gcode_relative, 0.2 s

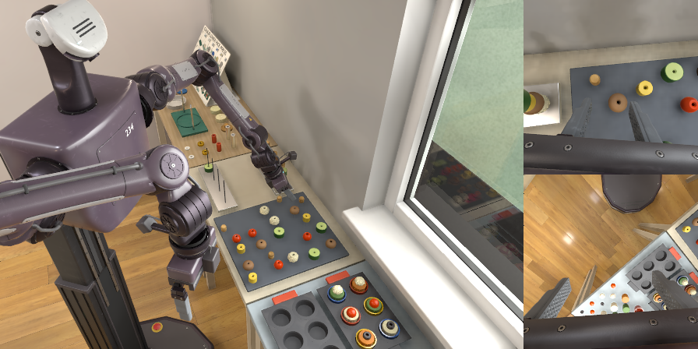R 389 -212 478, 0 0 -100, 0 100 0, 110. L 426 499 99, 44 23 -87, 46 -89 0, 50. Base. Camera 636 -639 1166, -21 73 -65, 96 27 0

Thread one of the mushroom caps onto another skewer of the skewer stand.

T2 G91 G1 X15.7 Y-6.1 Z-20.8 A0.0 B-0.2 C-0.5 S49.6
